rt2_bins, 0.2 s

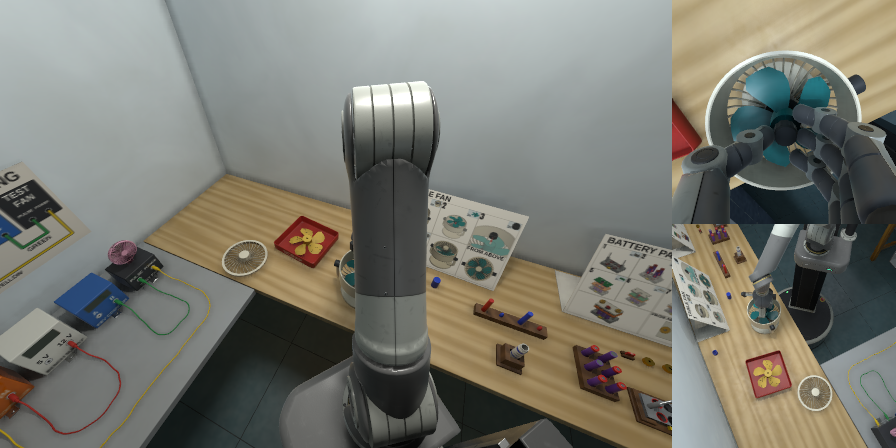R 427 -202 157, -6 0 -100, -99 -13 6, 25, tips 0 -23 175, 30 18 177, 0 25 178, -30 19 177. Base. Head -27 46. Camera 12 121 891, 62 -31 -72, -45 -89 0

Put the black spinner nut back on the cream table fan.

0 128 128 128 128 128 97 237 128 125 129 128 128 128 128 133 130 128 128 128 128 128 128 128 128
